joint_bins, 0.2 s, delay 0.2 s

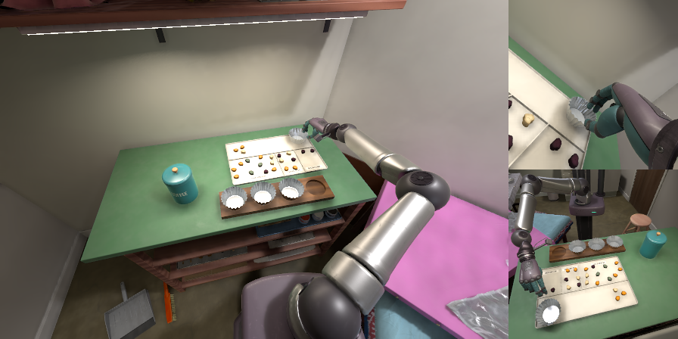R joints 52 74 65 62 -10 21 -60, 786 -154 101, 43 18 -89, 82 33 46, 20, tips 15 29 124, 24 64 126, 6 64 125, -10 40 66, -21 39 60. Torso joints 647. Base. Camera 22 149 691, 67 -3 -74, -5 -100 0

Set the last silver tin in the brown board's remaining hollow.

128 128 128 128 128 128 128 54 128 128 128 128 128 128 128 128 128 128 128 128 128 128 128 128 128 128 128
